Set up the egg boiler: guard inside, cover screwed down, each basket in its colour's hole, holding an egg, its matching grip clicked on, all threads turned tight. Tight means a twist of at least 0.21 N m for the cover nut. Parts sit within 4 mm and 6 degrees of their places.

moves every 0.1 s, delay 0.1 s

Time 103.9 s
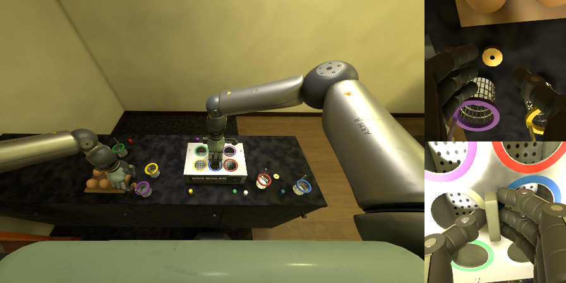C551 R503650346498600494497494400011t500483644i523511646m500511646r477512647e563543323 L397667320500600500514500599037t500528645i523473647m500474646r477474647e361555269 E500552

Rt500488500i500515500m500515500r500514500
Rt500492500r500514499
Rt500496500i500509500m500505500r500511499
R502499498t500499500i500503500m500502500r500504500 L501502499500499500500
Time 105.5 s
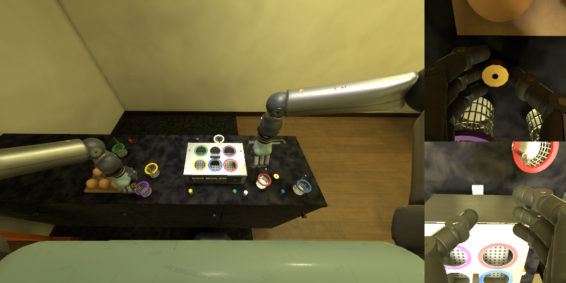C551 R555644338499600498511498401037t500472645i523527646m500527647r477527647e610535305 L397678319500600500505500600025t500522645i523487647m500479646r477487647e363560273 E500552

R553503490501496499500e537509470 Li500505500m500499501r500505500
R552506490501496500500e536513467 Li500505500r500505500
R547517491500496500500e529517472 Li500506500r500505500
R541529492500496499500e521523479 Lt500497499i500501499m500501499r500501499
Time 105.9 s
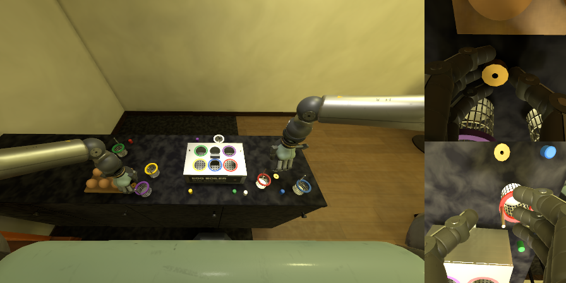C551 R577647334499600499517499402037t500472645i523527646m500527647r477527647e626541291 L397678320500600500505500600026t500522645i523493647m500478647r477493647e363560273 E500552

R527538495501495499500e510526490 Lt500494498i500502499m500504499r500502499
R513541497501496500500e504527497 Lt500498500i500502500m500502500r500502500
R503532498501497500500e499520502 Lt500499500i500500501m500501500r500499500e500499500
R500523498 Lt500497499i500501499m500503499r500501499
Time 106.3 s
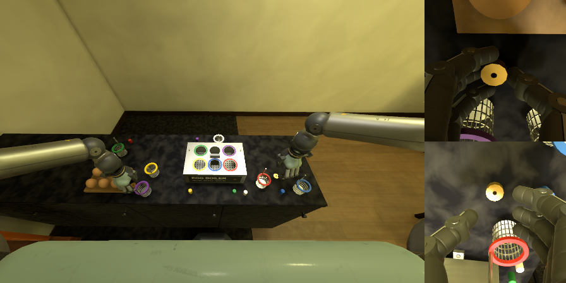C551 R585663333499600499523499403037t500472645i523527646m500527647r477527647e628552288 L397678319500600500505500600024t500521645i523494647m500479647r477494646e363560273 E500552

R500512499501499500500 Lt500493498i500502499m500504499r500502499
R500504499 Li500502498
Li500502499m500505498r500502499
Lt500494498m500506498r500502499
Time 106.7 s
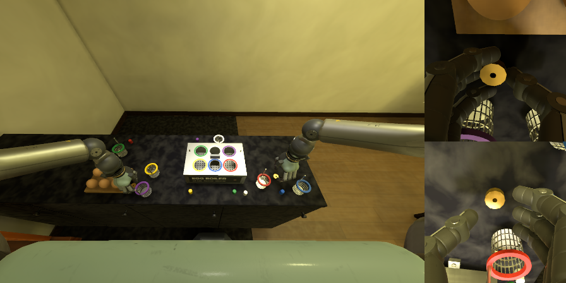C551 R585666333500600500524500403037t500472645i523527646m500527647r477527647e628554289 L397678319500600500505500600022t500518644i523496645m500478647r477496645e363560273 E500552

Li500501500m500507498
Lr500501500
hold
R499500499
hold
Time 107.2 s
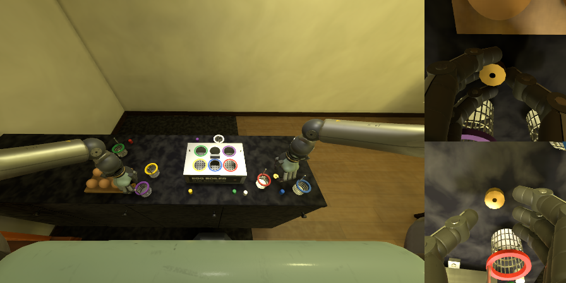C551 R585666333500600500524500403037t500472645i523527646m500527647r477527647e628554289 L397678319500600500505500600022t500518644i523497645m500478647r477497645e363560273 E500552

hold
hold
R500506499500494500500 L500490499
R499512499500488499500 L500478499
R499518499500488499500 L500466500
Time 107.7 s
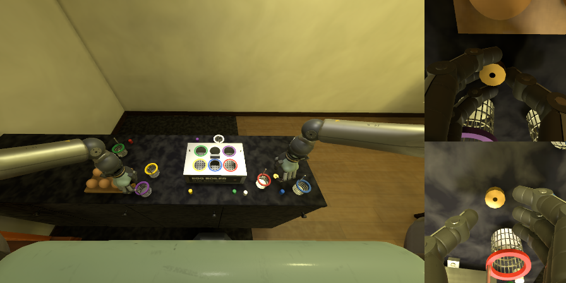C551 R585668333500600500530500405037t500472645i523527646m500527647r477527647e627555290 L397675319500600500505500600022t500518644i523497645m500478647r477497645e362558271 E500552

R500521499500492500500t500501500i500499500m500498500r500498500 L501458500e494484489
R501520499500496500500t500504500i500496500m500495500r500495500 L506453502e496482494
R500518499r500495500 L512452505500498500500e501483500
R501511499t500504500i500496500m500495500r500495500 L520463509499490500500
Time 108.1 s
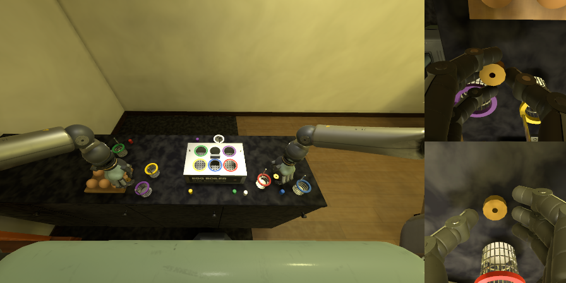C551 R585676333501600500540499408032t500474645i523525646m500524647r477524647e625559293 L399656321500600500505500600022t500518644i523497645m500478647r477497645e360551267 E500552

Rt500504500i500496500m500495500r500495500 L528474514499481500500
Rt500504500i500496500m500495500r500495500 L533485517499470501500
Rt500501500i500496500m500498500r500495500 L536492519500460501500
Rt500499500i500496500m500501500r500495500 L538496519500454500500e522495536
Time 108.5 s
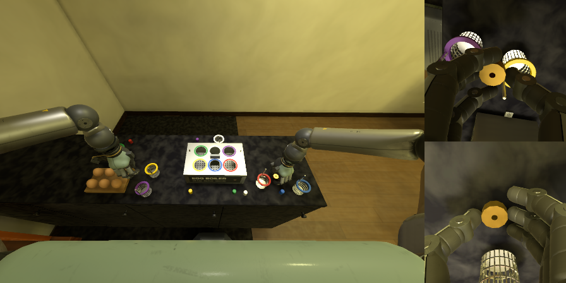C551 R585678333501600500540500408025t500477645i523520646m500520647r477518647e625559293 L411645328500600500469500595022t500518644i523497645m500478647r477497645e366549280 E500552

Ri500496501r500495500 L537498517500454500500e526490536
Ri500496501r500495500 L536499518500454500500e527490534
Ri500495500r500495500 L537499518500453500500e529494533
Ri500494500r500495500 L536499518500453500500e531494531
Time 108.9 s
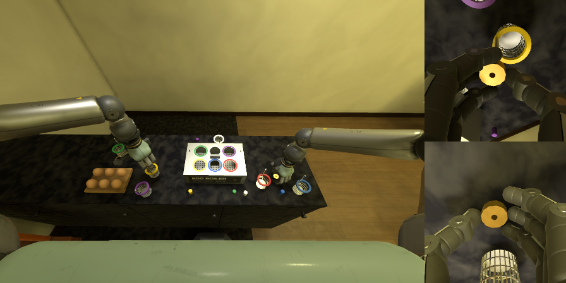C551 R585678333501600500540500408027t500476645i523516647m500521647r477513647e625559293 L427644336500600500415500553022t500518644i523497645m500478647r477497645e377546294 E500552

Ri500494500r500495500 L536499519500454500500e532496529
Ri500494500m500499500r500495500 L537499519500453500500e533493527
Ri500494500r500495500 L536499518501454500500t500496499m500508498e535495525
Ri500497500r500499500 L536499518501454500500e533499522
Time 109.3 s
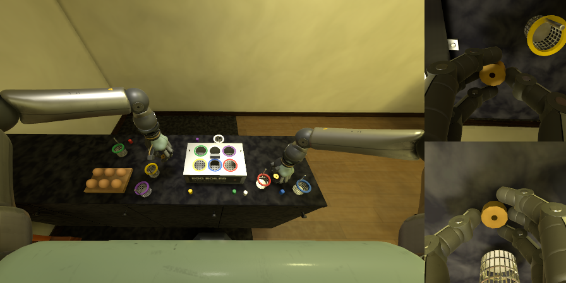C551 R585678333500600500540500408027t500476645i523509647m500521647r477507647e625559292 L444644345500600499401500485022t500518644i523497645m500478647r477497645e391543306 E500552

Rt500504499i500498499m500497499r500498499 L537500518500453500500e538496522
R499500499t500508498i500498498m500495499r500497498 L534499517500453500500e536499519
Rt500509498i500497498 L531499516501454500500e532501515
Rt500507498m500495498 L526500513501454500500e528500512
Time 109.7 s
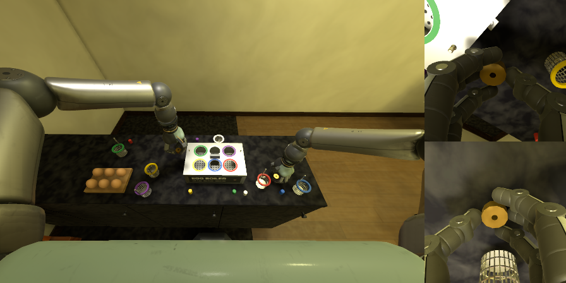C551 R585678333500600500540500408024t500478644i523505646m500520647r477504646e624559292 L459643353500600499435500424022t500518645i523497645m500479647r477497645e406543315 E500552

Rm500493498r500498500 L520499510501458500500e523503509
Rm500492498 L514500506500468500500e515505506
Rr500499500 L508501503500478500500
Ri500499500 L503500502501488499500
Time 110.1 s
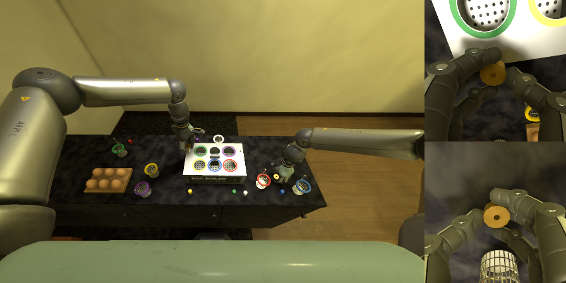C551 R584678333500600500540500408024t500480644i523504645m500521647r477502645e624559292 L468643358500600499485499401022t500518645i523497645m500479647r477497645e413545317 E500552

L500500500
L498500498500500500500
L499500498
R500499499500499500500 L499502498
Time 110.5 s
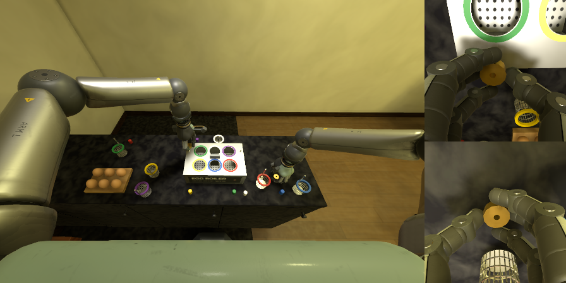C551 R585678333500600500540500408024t500480644i523503645m500521647r477502645e625559292 L468643358500600500491500400022t500518645i523497645m500479647r477497645e413545317 E500552

R500491499500497500500 L497507495503500499500
R499480499500492500500 L495512492506500498500
R496467500500482500500 L496512493
R492460502500471500500e505485495 L497510497e498503500
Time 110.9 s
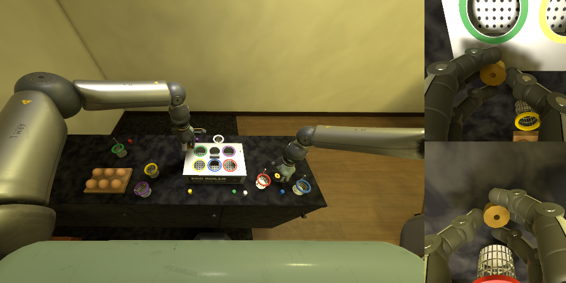C551 R584672332500600500548500413024t500480644i523503645m500521647r477502645e626555290 L467646356502600505491505400022t500518645i523497645m500479647r477497645e408548316 E500552

R485457507500465500500 L499506499
R477461511499464500500 Li500501500m500509497
R466466518499463500500
R459476519500464499500
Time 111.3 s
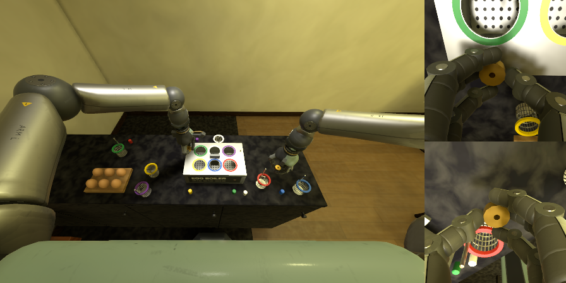C551 R576653337500600500586500449024t500480644i523503645m500521647r477502645e622547295 L467648357502600505491505401022t500518644i523498645m500478647r477497645e409548316 E500552

R456482521500463500500
R455485521499463500500e461484532
R455487521500464500500
R455487522500464500500t500504499m500491497
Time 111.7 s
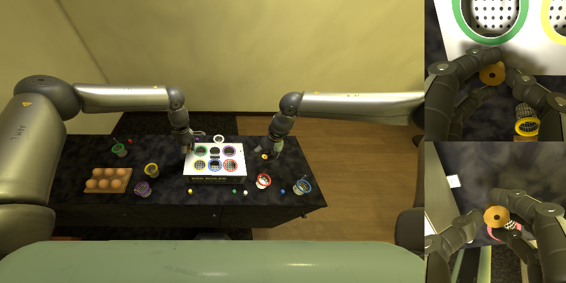C551 R558645346500600500600500503024t500480644i523503645m500521647r477502645e607541307 L467648356502600505491505401022t500518645i523498645m500478647r477497645e409548316 E500552

R457490520500463500500
R462493518500465500500
R471498513500471500500
R481503508501479501500
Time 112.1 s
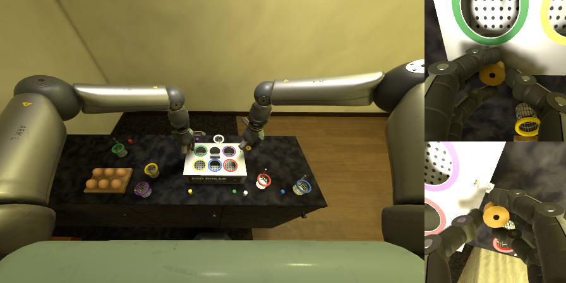C551 R540642355500600500584500554023t500479644i523503645m500521647r477502645e591538315 L468648356502600505491505401022t500518645i523498645m500478647r477497645e409548316 E500552

R491504503501489501500
hold
R501501499500500500500
hold
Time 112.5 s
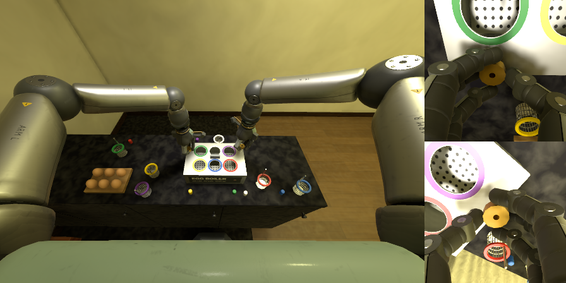C551 R536643357500600500575500566023t500479644i523503645m500521647r477502645e589538316 L468648356502600505491505401022t500518645i523498645m500478647r477497645e409548316 E500552

R499500498
R499501498
R499506496503500499500 L500502498
R499511494504500498500 L500504499
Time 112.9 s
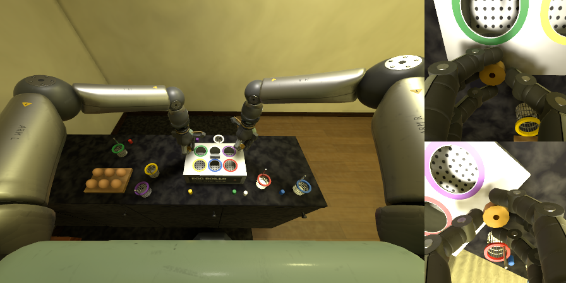C551 R536643357500600501575500566023t500479644i523503645m500521647r477502645e589539316 L468648356502600505491505401022t500518645i523498645m500478647r477497645e409548316 E500552

R499512495503500498500 L501504500497500501500t500494498m500506499
R499510498 L501502501495500502500
R499507499 L501501501496500502500r500501500
hold
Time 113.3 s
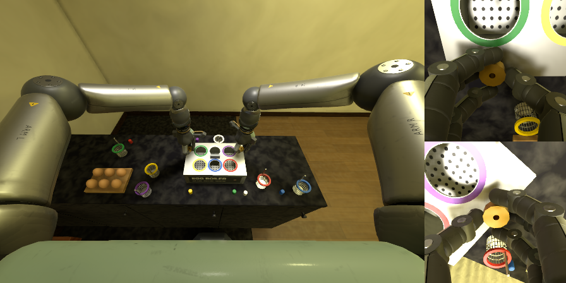C551 R536648356502600504575496566023t500479644i523503645m500520647r477502645e588541317 L468649357500600500491500400022t500518644i523498645m500478647r477497645e413549318 E500552

hold
Rr500499500
hold
R500502499
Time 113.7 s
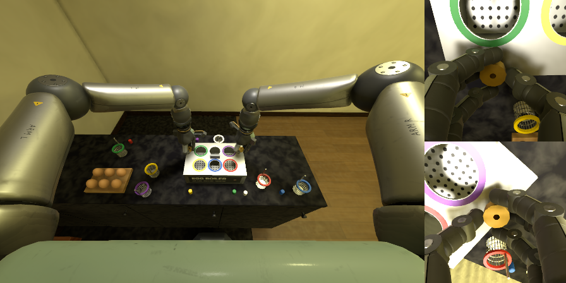C551 R536648356502600504575496566023t500480644i523503645m500521647r477501645e588541317 L468649357500600500491500400022t500518644i523498645m500478647r477498645e414549318 E500552

R500503499
R500503500498500501500t500506498m500493499
R500501500496500502500
R500501500497500502500
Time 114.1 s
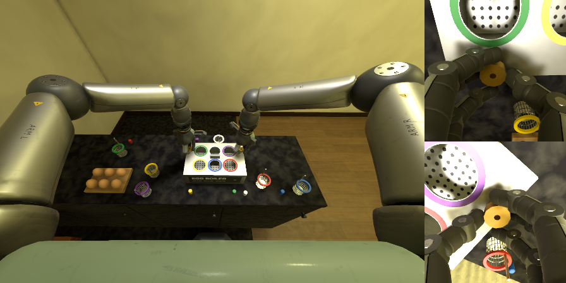C551 R536649356501600502575498566023t500480644i523503645m500521647r477501645e588542318 L468649357500600500491500400022t500518644i523498645m500478647r477498645e414549318 E500552

Rm500492498
hold
hold
R500501500500522500500t500509497i500498499m500490497r500498499 L500501500500522499500t500490496i500502499m500508498r500502499
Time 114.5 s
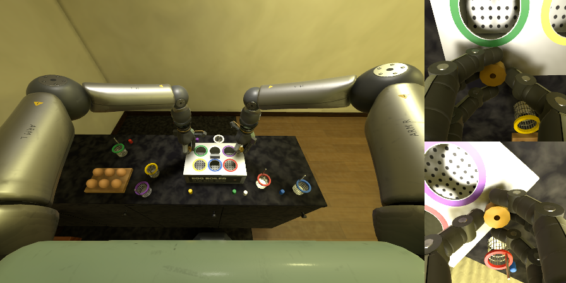C551 R536649356500600500575500566023t500480644i523503645m500521647r477501645e588542318 L468649357500600500491500400022t500518644i523498645m500478647r477498645e414549318 E500552

R500501500500544500500t500510497i500497499m500489497r500497499 L500501500500544499500t500489496i500503499m500509498
R500502499500551500500 L501501499500551500500r500503499e506486501
R500501499501551500500t500510497i500498499m500489497r500498499e502508500 L501501499500550500500t500489496
R501501498501553500500i500498500m500488497 L501501499500552500500m500510497
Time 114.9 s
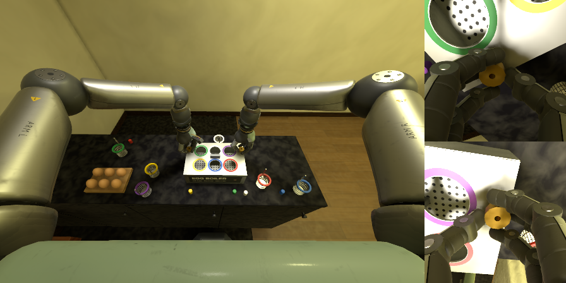C551 R536648356500600500600500500021t500482644i523501644m500521647r477498644e590546317 L468649357500600500429500430021t500517644i523501644m500478647r477501644e415543318 E500552

R501502498500552500500e501507501 L501501498500552500500i500501500m500511497
R501502498500552500500m500487496r500499500e498501501 L501501498500552499500
R501502498501552500500 L502502497500551499500
R501501497501551500500e500501500 L502501496500551500500
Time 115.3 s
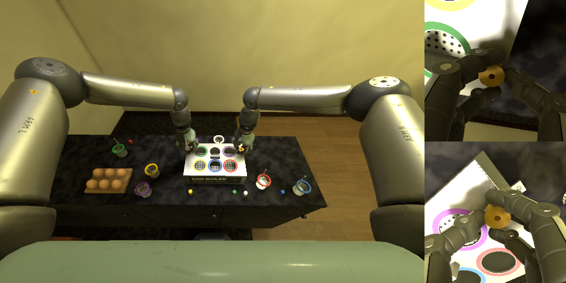C551 R536649356500600500576500435021t500482644i523499644m500521647r477497644e590548317 L468649358500600500400500492021t500516644i523502644m500478647r477501644e417539318 E500552

R502501497500552501500e498499501 L501501496499552501500e507495501
R501501497500551500500e498498501 L501501495499551500500e502500501
R501501496500552500500e497499501 L501502495500552500500e503500501
R500501496501552500500e499502501 L500501494500552500500e503502501
